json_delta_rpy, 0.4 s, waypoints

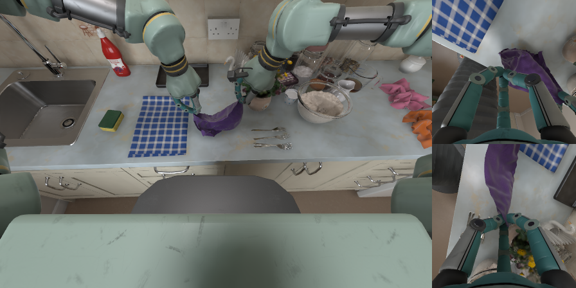R 479 -87 1110, 15 28 -95, 99 -12 12, 0, tips 0 -3 146, 6 8 148, -6 3 149. L 450 69 1092, 2 -16 -99, 93 -36 8, 0, tips 0 6 146, 10 -2 148, -4 -3 146. Base. Head 0 60. Camera 94 -1 1486, 50 0 -87, 0 -100 0

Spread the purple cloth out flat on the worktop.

{"right": {"position": {"x": -12.7, "y": 2.9, "z": 29.9}, "rotation": {"roll": -0.4, "pitch": 0.8, "yaw": 2.9}, "grip": 0.40, "thumb": {"thumb_x": 0.0, "thumb_y": 31.6, "thumb_z": -25.6}, "index": {"index_x": -39.4, "index_y": -26.9, "index_z": -43.1}, "middle": {"middle_x": 41.7, "middle_y": -23.5, "middle_z": -45.5}}, "left": {"position": {"x": 1.8, "y": 11.0, "z": 38.2}, "rotation": {"roll": -2.1, "pitch": -2.0, "yaw": -1.7}, "grip": 0.36, "thumb": {"thumb_x": 0.0, "thumb_y": -30.9, "thumb_z": -24.2}, "index": {"index_x": -42.4, "index_y": 20.7, "index_z": -43.6}, "middle": {"middle_x": 35.5, "middle_y": 21.7, "middle_z": -39.0}}, "base": {"forward": -0.1, "left": 0.0, "turn_left": 0.0}}
